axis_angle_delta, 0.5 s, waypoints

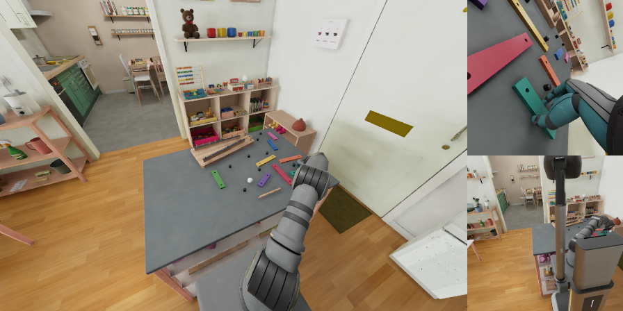R 424 -507 13, -4 -25 -97, 99 -17 0, 14, tips 12 20 105, 12 58 106, 5 36 62. Base. Head -25 41. Camera 16 122 677, 69 -32 -65, -43 -91 0

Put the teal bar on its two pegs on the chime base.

position: 0.0 0.0 1.6; rotation: 0.43 0.90 0.02 0.1; gripper: 0.0; thumb: 0.1 0.7 -0.2; index: 0.1 -0.7 -0.3; middle: 0.0 0.0 -0.5
base: 0.0 0.0 0.0
